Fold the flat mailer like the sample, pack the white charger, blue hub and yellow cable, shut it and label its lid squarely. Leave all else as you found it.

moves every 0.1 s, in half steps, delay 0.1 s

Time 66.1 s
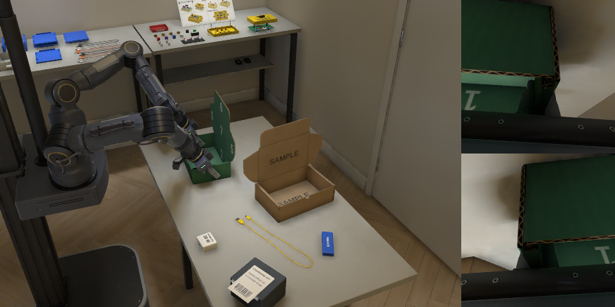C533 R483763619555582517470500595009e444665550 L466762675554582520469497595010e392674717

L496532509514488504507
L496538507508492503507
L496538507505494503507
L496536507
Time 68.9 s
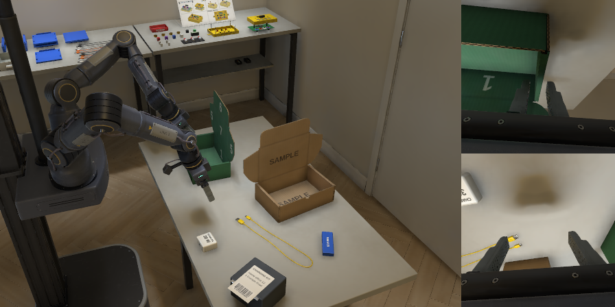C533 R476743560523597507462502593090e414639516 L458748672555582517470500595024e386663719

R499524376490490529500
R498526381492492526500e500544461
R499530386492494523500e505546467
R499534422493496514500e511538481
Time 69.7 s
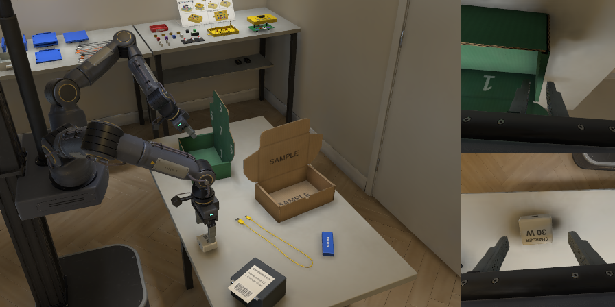C533 R476754529500600500456500590090e414652506 L458749672555582517470500595024e386663719

hold
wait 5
R501536498500498500500
R502568497
R499560497 L499500502
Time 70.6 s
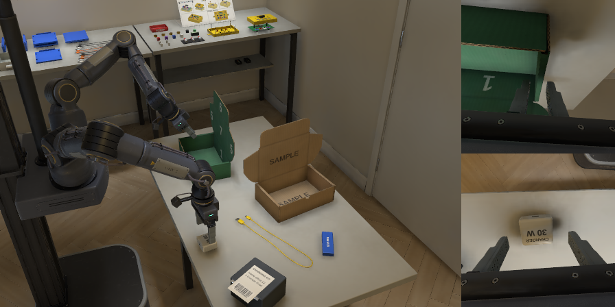C533 R476759528500600500456500590090e417656506 L458749672555582517470500595024e386664719

R498532499498500499486
R497516501
R499510502500500500460
R499502502500500500460
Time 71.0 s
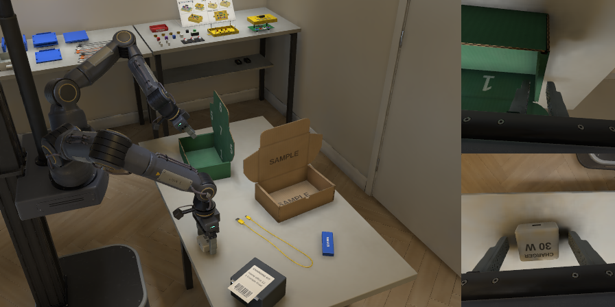C533 R477767528500600500456500590090e419659506 L458749672555582517470500595024e386664719

R497500501500500500460
R497498501500500500460
R497498501500500500460
R497498501500500500490
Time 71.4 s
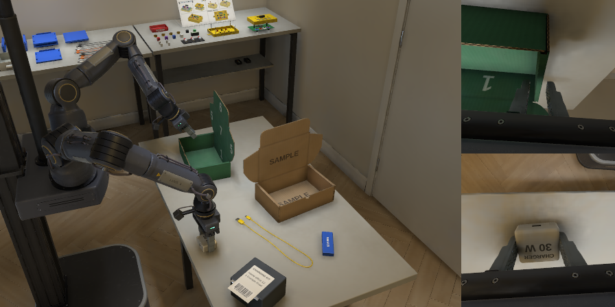C533 R477767528500600500456500590057e419659506 L458749672555582517470500595024e386664719

R497496501500500500490
R497486501500500500490
R497474501e491492496
R497458501
R498446506
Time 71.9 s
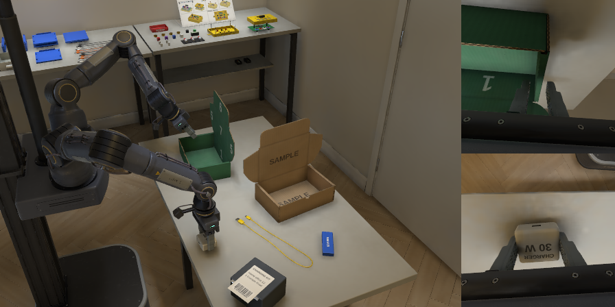C533 R476764528500600500456500590057e417657506 L458749672555582517470500595024e386664719

R498444532
R496454563500502500500
R494466592500504500500
R492476613500504500500e528486541
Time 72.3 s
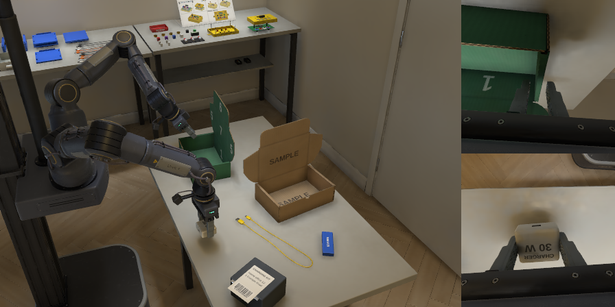C533 R476753537500600500457500590057e418650511 L458749672555582517470500595024e386664719

R491480621500504500500e535492545
R490480623500506500500e538494552
R490480623501506498500e537496556
R488482625501506498500e538500562
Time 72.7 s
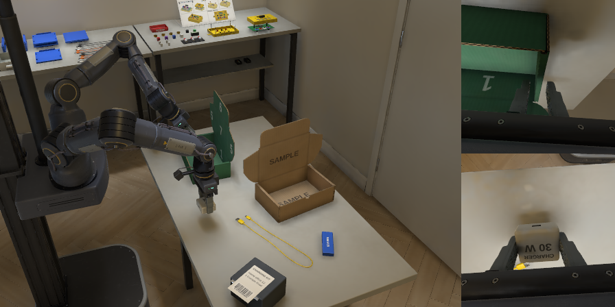C533 R475749563500600500460500592057e425648522 L458749672555582517470500595024e386664719

R492482620500506500500e539504564
R492480623502506501500e540506570
R491480624502506501500e536508575
R490480623501506498500e534510578
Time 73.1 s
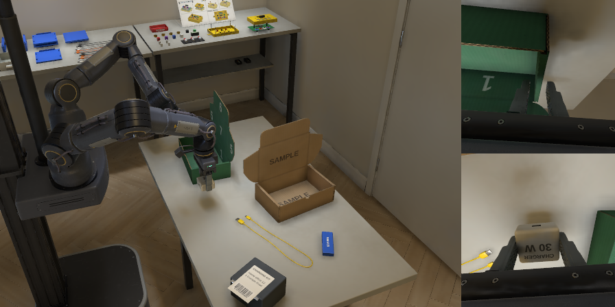C533 R474746589500600500464500593057e433649536 L458749672555582517470500595024e386664719

R489482620500506500500e530514581
R491480624500506500500e527516588
R492482623501504498500e524518590
R492484613501504498500e517518586
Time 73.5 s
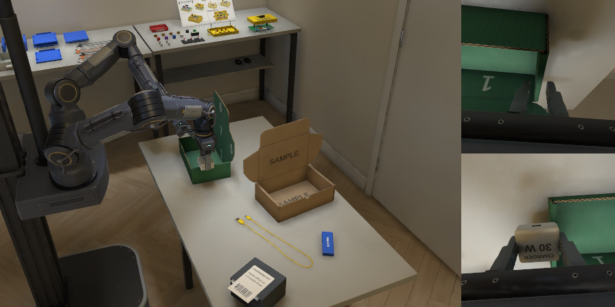C533 R473742615500600500468500595057e439652554 L458749672555582517470500595024e386663719

R492496584
R494508549
R498508521
hold
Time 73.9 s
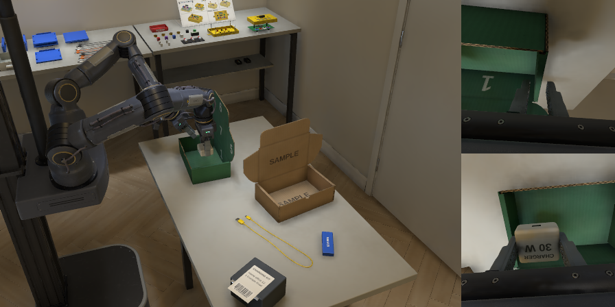C533 R472742631500600500470500595057e441655565 L458749673555582517470500595024e386663719

hold
hold
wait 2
R498498496
hold
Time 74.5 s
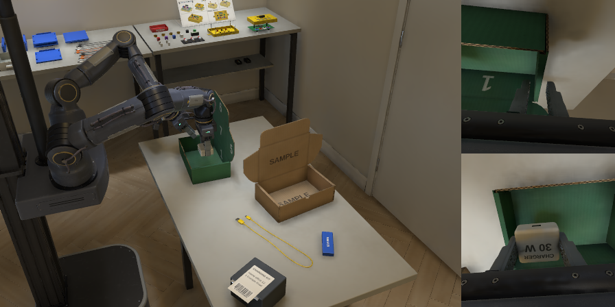C533 R472742631500600500470500595057e441655565 L458749672555582517470500595024e386664719

hold
hold
R500538500 L483488493
R502580501 L465476488
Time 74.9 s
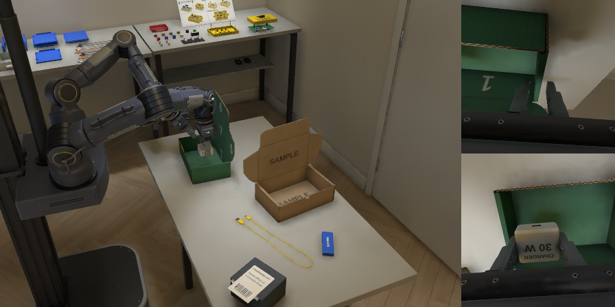C533 R472745631500600500470500595057e442656565 L456748672555582517470500595024e385663719

R503600502e523562520 L447464482
R503590502e519560518 L440456479
R502560501 L450462481
R498534499 L466474487
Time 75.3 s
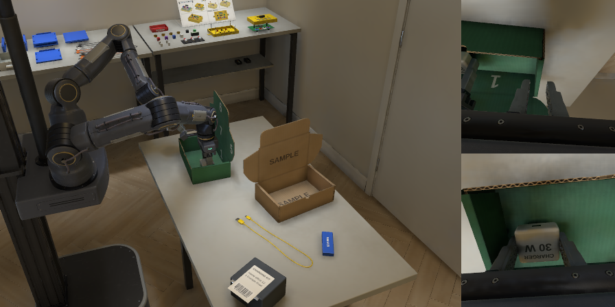C533 R473764632500600500470500595057e445667569 L445740668555582517470500595024e380655719

R500514500 L483488493
R498508499500502500517
hold
hold
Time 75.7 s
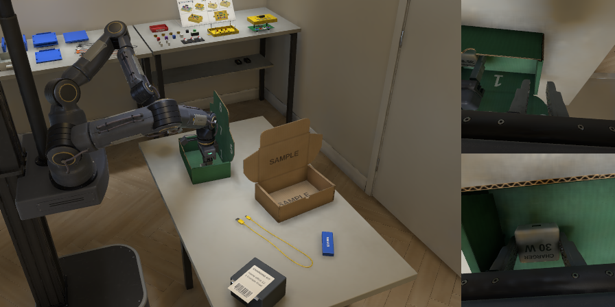C533 R473766632500600500470500595057e446668569 L443739668555582517470500595024e380653719

hold
hold
hold
R498496499
R498484499
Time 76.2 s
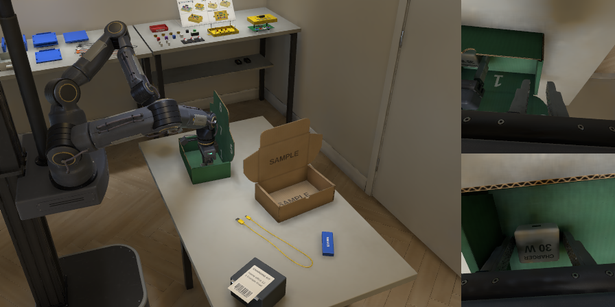C533 R473766632500600500470500596074e446668569 L444739668555582517470500595024e380654719

R497468501
R497450501
R498438499
R498436499
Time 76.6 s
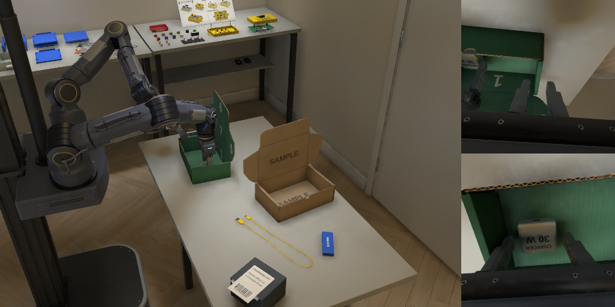C533 R473757632500600500471500596074e444662568 L444739668555582517470500595024e380654719

R496438499e491472489
R474456502e492478490
R452470504
R422476508
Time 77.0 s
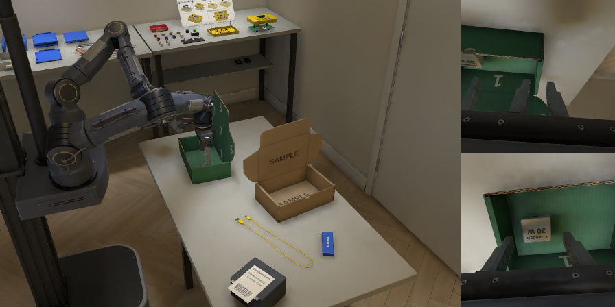C533 R468747632500600500470500595074e442656566 L444739668555582517470500595024e380654719

R402470514
R395466514
R395466514e479462505
R421476510
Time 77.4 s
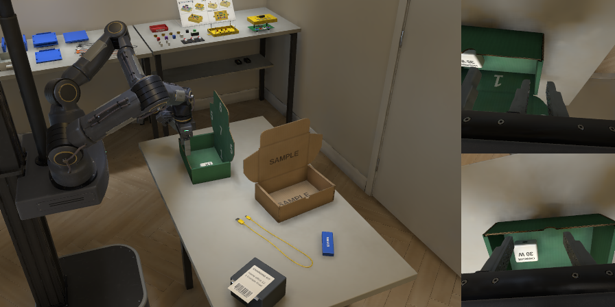C533 R446740636501600500470500596074e436646567 L443739668555582517470500595024e380653719

R449486504
R472492503
hold
hold
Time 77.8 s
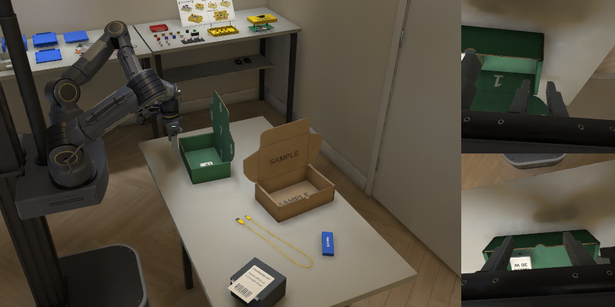C533 R439739637500600500470500596074e435643567 L444739668555582517470500595024e380654719

hold
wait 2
L498498496
hold
hold
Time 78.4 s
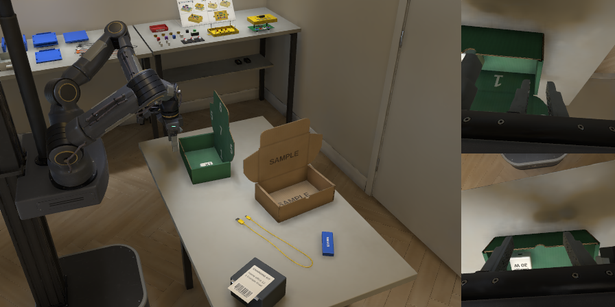C533 R440739637500600500470500596074e435643567 L443739668555582517470500595024e380653719

hold
B501498501
B505490502
B510479505
B516468507
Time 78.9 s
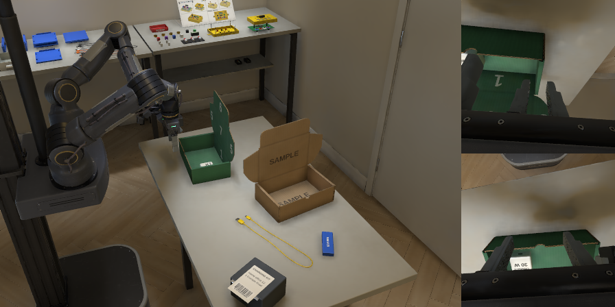C533 R441739636500600500470501595074e439644565 L445739666555582517470500595024e383654716

B521460509
B524453511
B527446513
B529442513
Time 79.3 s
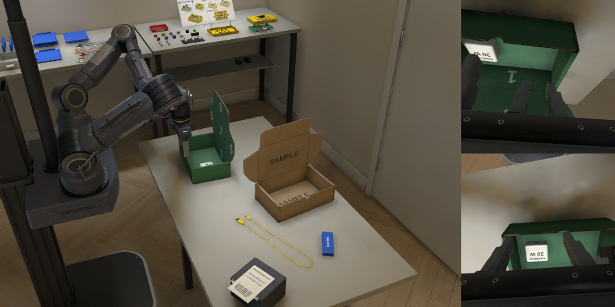C533 R455739624500600500467500594074e455644553 L458739655554582519467500594024e395654702

B530441513
B529443513
B529445513
B525451512
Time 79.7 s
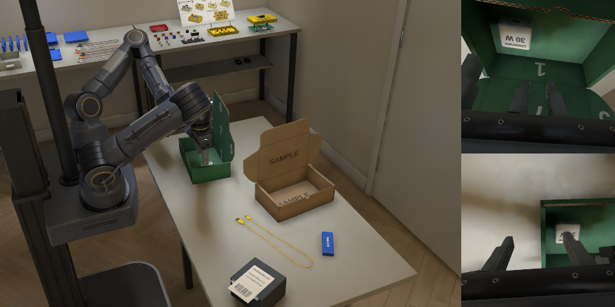C533 R474739609500600500463500593074e477644538 L476739640554582521463500593024e411653685

B522457510
B517466508
B513475506
B507486503
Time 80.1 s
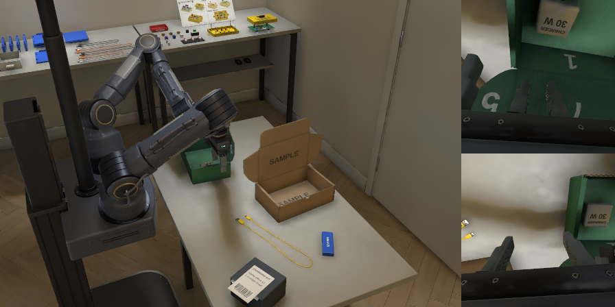C533 R488739599500600500461500592074e491643529 L489739630553582523461500592024e421653674

hold
hold
hold
hold
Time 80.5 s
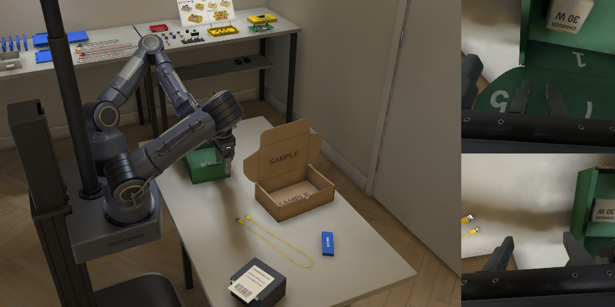C533 R489739598500600500460500592074e492643529 L490739630553582523460500592024e422653674

hold
hold
hold
R502484489
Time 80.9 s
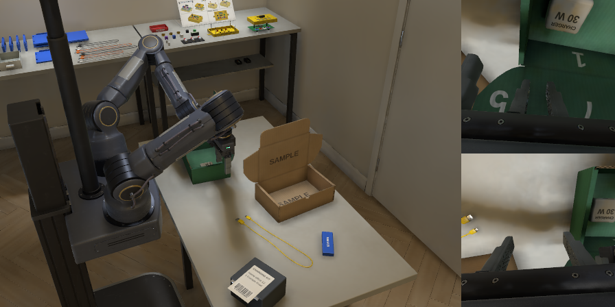C533 R490739598500600500461500592074e492643529 L490739629553582523460500592024e422653674

R509468472
R521460440500496500500
R534462410500490500491
R541466395500484500500e481476398
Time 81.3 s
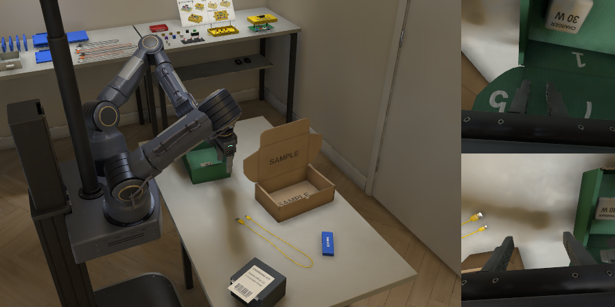C533 R493733590500600500459500591074e489638517 L490739629553582523460500592024e422653674

R550472394500476500500e479486402
R562484397500470500500e481496413
R572494406500468500500e487506426
R581506415500466500500e499518441
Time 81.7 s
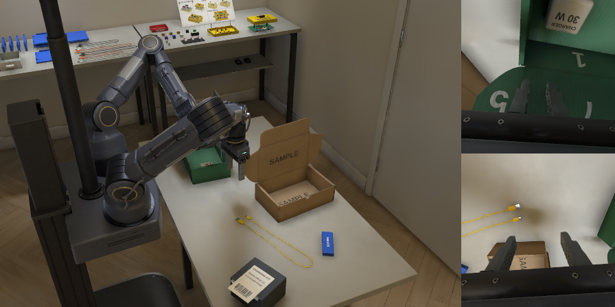C533 R505728567500600501443500582065e485636497 L490739629553582523460500592024e422654674

R587516424498466499500e508528455
R593524430498464499500e517540463
R593526437498462499500
R596530439498462499500
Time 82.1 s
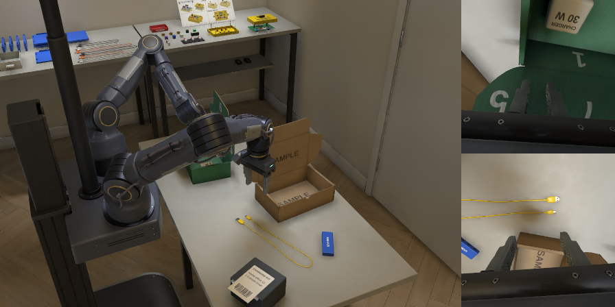C533 R524732551500600500424500565065e487644488 L490739629553582523460500592024e422654674

R597532442500464500500
R597534442500464500500
R597536445499466497500e532566495
R598538450499468497500
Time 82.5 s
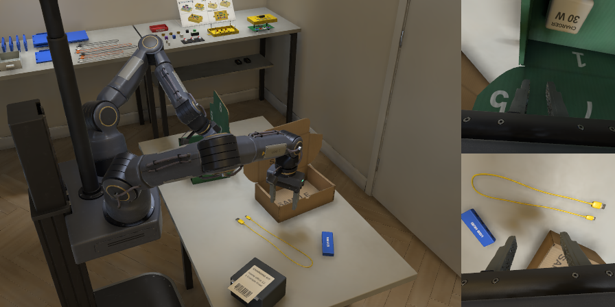C533 R545739538499600500409499542065e493656486 L490739629553582523460500592024e422653674

R598540450501470498500
R597540452498472499500
R591542455498476499500
R561540474499484497500
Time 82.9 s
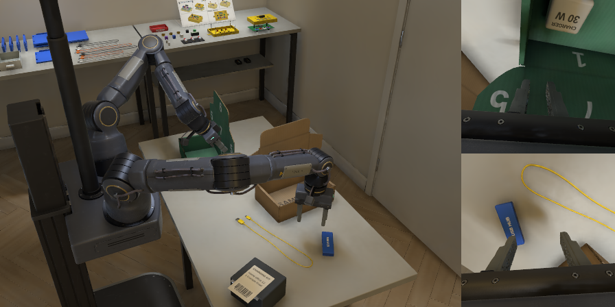C533 R566748527499600500402499522065e501671491 L490739629553582523460500592024e422653674

R533536486499492497500
R512520496
hold
R499498502
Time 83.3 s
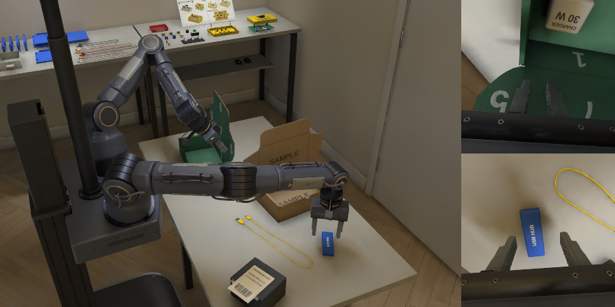C533 R573755524499600500401500517065e502677494 L490739629553582523460500592024e422653674

hold
R501504503 L495500504
R508532510500496500500 L478498519
R514558514500492500500 L456498540
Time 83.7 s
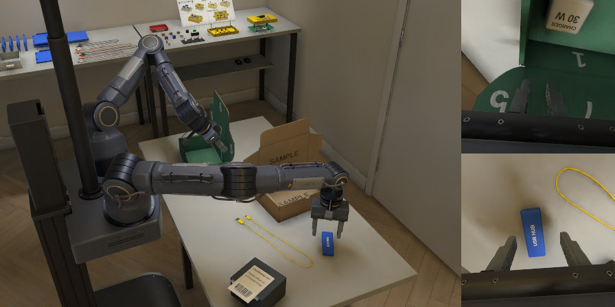C533 R573756524500600500401500516065e503679496 L490739630553582523460500592024e420653675

R511554512 L433498564
R504532505501498498486 L416498578
R497516501501500498500 L407498585
R497510498500500500460 L402500588
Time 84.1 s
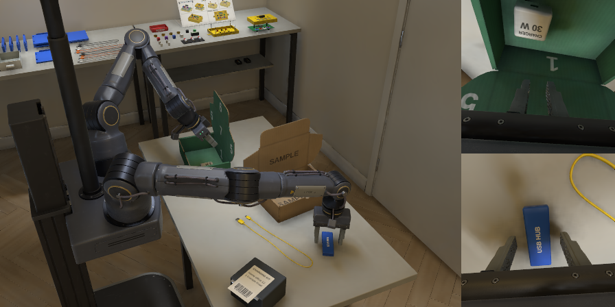C533 R576766526500600500401500513065e505685499 L475738644553582523461500592024e397645679

R498502499500500500460 L406500586
R498498499500500500460 L405500588
R498486499500500500463 L406500586
R498474499e496492495 L407500585
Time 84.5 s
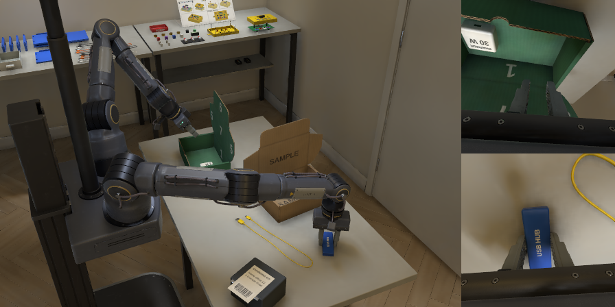C533 R575767526499600500401499513035e505686499 L455739663553582523461500592024e371635672

R499456502e496484492 L405498588
R493446500 L409498581
R471444504 L428500565
R441450509500502500500 L447502546
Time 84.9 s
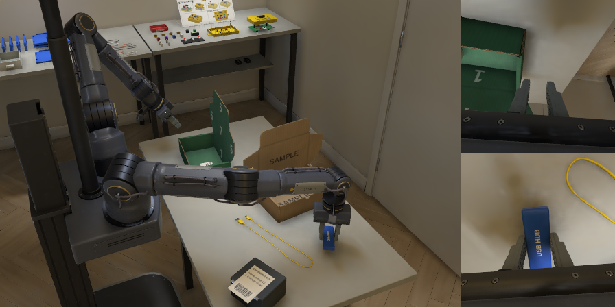C533 R574757526500600500401500513035e503679495 L437738681553582523461500592024e357628662

R411460510500506500500 L474498521
R387464513500510500500 L490498508
R377470518502514501500
R380474525502516501500e460436463
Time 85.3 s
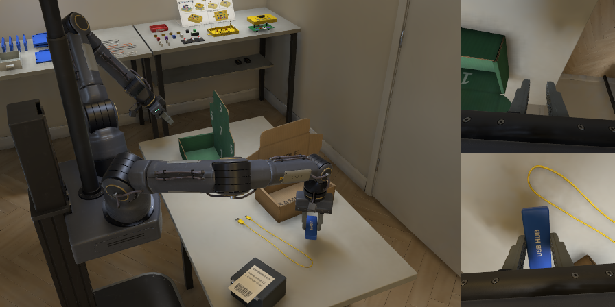C533 R555749529501600500402501518035e495661483 L432738685553582523461500592024e356627661

R382476532502520501500e464442478
R385478538501522503500e468444493
R384482547501522503500e474448507
R387486554500522500500e481454518
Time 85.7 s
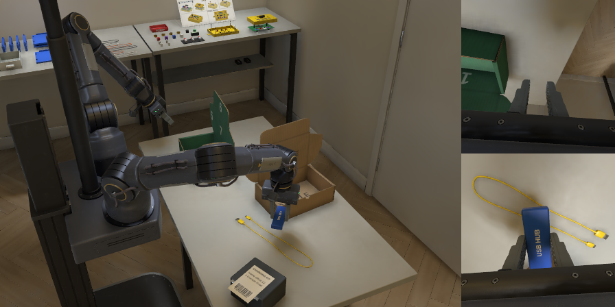C533 R530744537500600500405500532035e487649481 L432739685553582523460500592024e356627661

R389486561500524500500e487460527
R394488564502526501500e495468535
R403490572502526501500e505476549
R408492583501526503500e514484562
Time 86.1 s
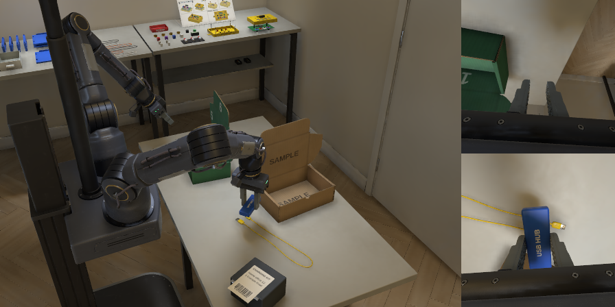C533 R507742550501600500413501549035e486641489 L432739685553582523460500592024e356627661

R419494592501526503500e521494577
R427494598500528500500e524500586
R434494602500528500500e523506595
R439496609502528501500e520510603
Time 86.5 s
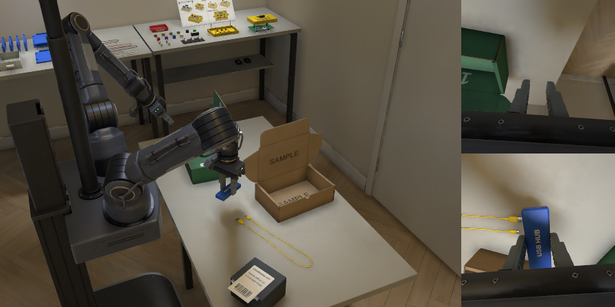C533 R491741571500600499424501565035e491641507 L432739686553582523460500592024e356627661

R448496610502526501500e514514605
R454496611501524498500e505516607
R459496615501526498500e499520610
R461496616500526500500e491522607
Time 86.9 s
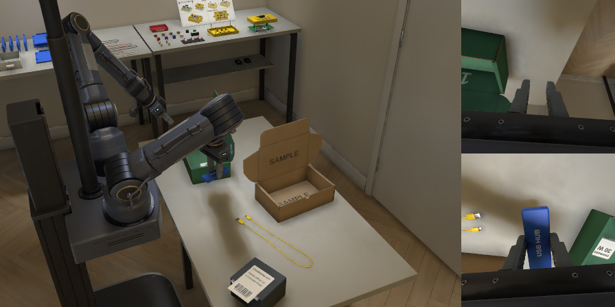C533 R480740595500600500438500578035e492644531 L432739686553582523460500592024e356627661

R465496614502524501500e483526604
R467496617503522499500e476528604
R470496617503522499500e470532603
R471498615501520498500e462536600
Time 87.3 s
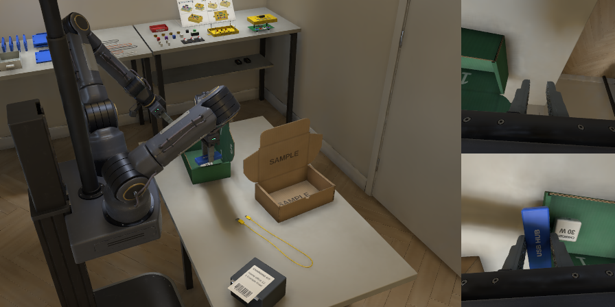C533 R473740621500600500453500588035e488650553 L432739686553582523460500592024e356627661

R471498615501520498500e453538599
R469498619503520499500e446544599
R471498615503516499500
R472502609502514501500
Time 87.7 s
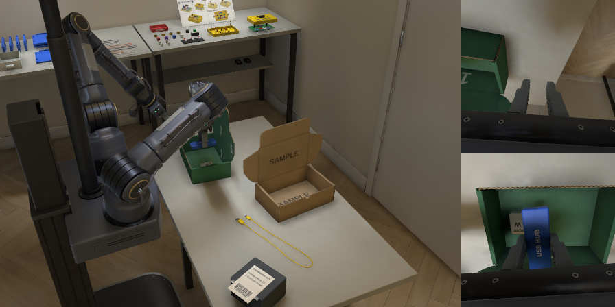C533 R467740646500600500467500594035e476660575 L432739686553582523460500592024e356627661

R480508580501510498500
R487514552501506498500
R495508521
hold
